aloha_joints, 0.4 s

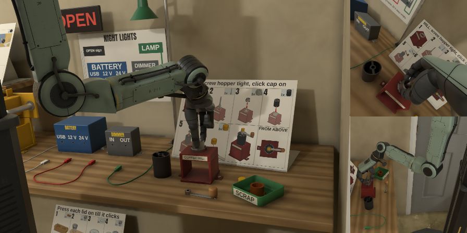R joints 22 -3 99 28 -72 -51, 516 -67 126, 0 0 -100, 90 43 0, 28, tips 20 31 148, 31 78 150, 8 78 149, -14 51 67. Torso joints 830. Camera -367 -731 494, 74 63 -25, 63 -77 -8
[0.391, -0.047, 1.725, 0.490, -1.252, -0.893, 0.24, 0.020, 0.031, 0.148, 0.031, 0.078, 0.150, 0.008, 0.078, 0.149, -0.014, 0.051, 0.067, 0.830]

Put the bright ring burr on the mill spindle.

[0.370, -0.079, 1.750, 0.434, -1.178, -0.768, 0.12, 0.023, 0.069, 0.133, 0.028, 0.058, 0.143, 0.007, 0.060, 0.141, -0.014, 0.051, 0.068, 0.830]
